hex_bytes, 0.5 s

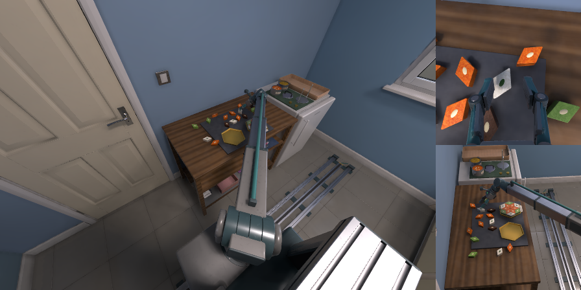R 220 739 1099, -45 76 46, 72 0 70, 47. Base. Camera 1629, 0 75 66, 100 0 0

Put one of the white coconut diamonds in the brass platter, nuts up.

8197D381A7F07F6807822800800800
